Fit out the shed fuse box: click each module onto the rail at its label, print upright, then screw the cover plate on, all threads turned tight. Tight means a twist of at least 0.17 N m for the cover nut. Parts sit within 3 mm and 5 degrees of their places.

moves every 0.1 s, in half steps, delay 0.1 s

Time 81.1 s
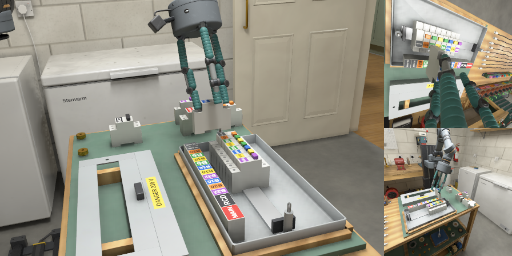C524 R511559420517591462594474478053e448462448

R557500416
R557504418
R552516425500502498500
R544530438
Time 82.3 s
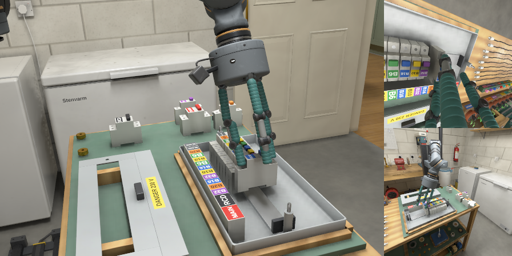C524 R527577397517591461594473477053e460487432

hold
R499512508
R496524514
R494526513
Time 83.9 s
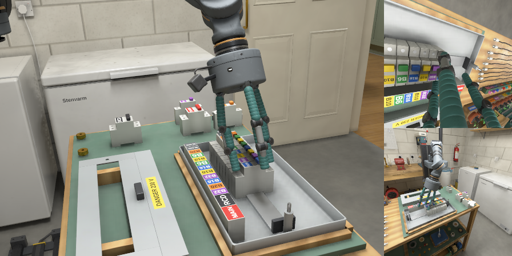C524 R526579401517590461594472478066e460486436

R491470588500498498500
R492488604500500498500
R492496606500500498500
R490500604500500498500
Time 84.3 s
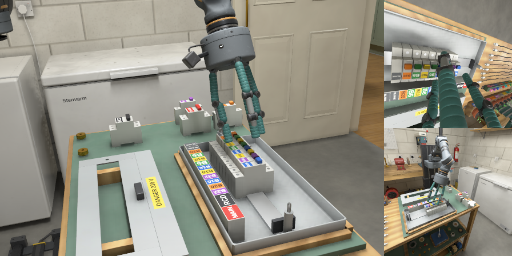C524 R524575422519590461593471478066e458479449

R490500604500500498500
R490500604500500498500
R492500606500500498500
R490502606502500498500
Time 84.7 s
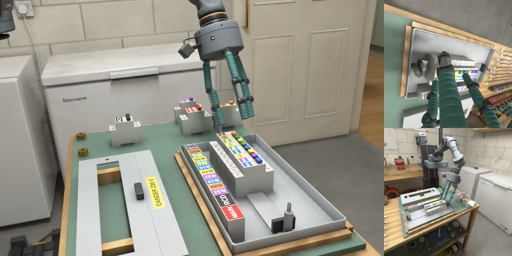C524 R522575445521590461592469478066e456479464

R490502608502500498500
R490500606500500498500
R492500606501498496500
R492500604
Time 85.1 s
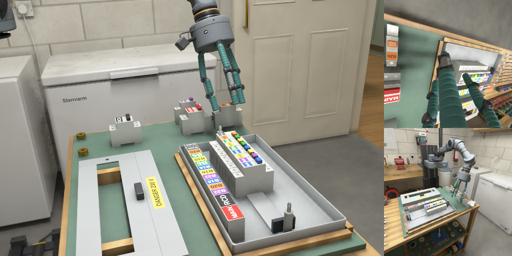C524 R520575468523590462592467478066e453482478

R492500602502500498500
R493500588502500498500
R494502568
R499502536
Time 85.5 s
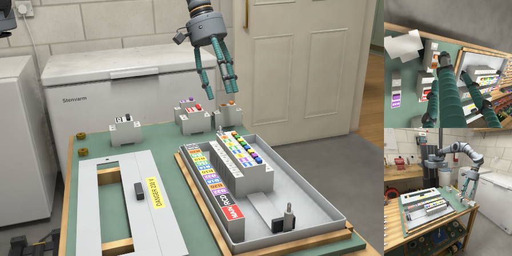C524 R519575487524590463591466478066e451489490

R500500512
hold
hold
R505518491500500498500
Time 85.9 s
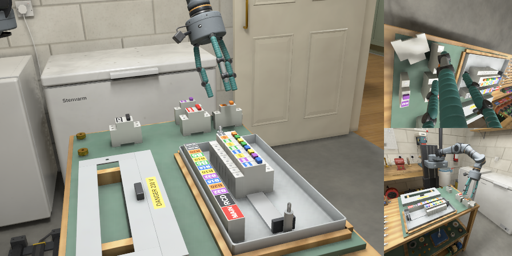C524 R519575489524590463592466478066e450490491

R513536484
R517542480
R517536482500502498500
R510524489
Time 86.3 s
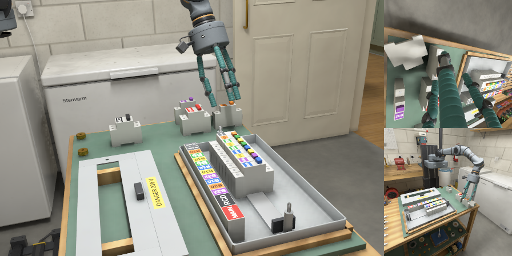C524 R521583485525589463591465477066e453496489

hold
hold
hold
hold
R500502500500500500477
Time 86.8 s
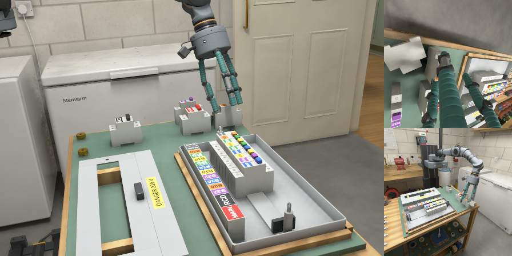C524 R522584485525589463591465477066e453496489

hold
hold
hold
R502500500
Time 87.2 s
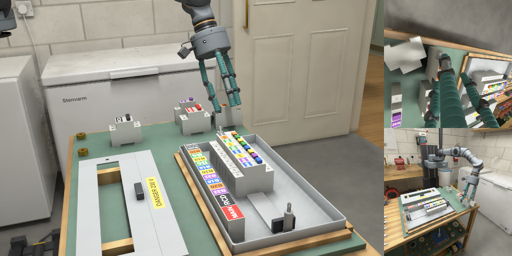C524 R522584485525589463591465477054e453497489

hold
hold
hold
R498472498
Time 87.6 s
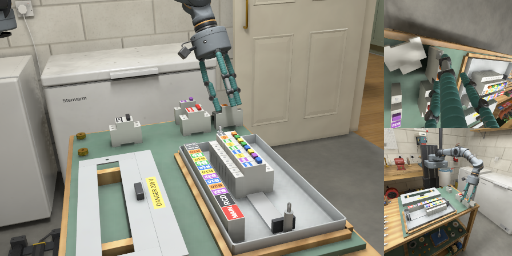C524 R522584485525589463591465477053e453497489

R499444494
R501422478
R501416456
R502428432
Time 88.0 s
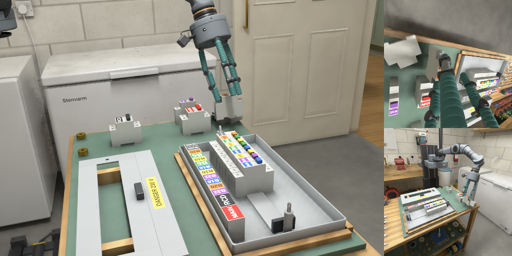C524 R522571482526589463591464478055e451484485

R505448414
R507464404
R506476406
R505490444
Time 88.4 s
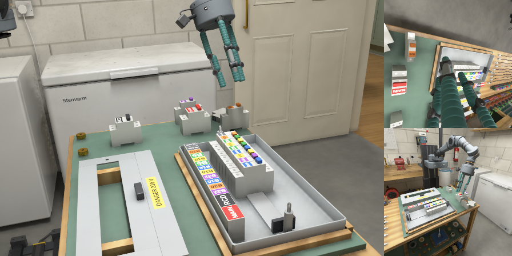C524 R523560463525589463591465477043e451474472

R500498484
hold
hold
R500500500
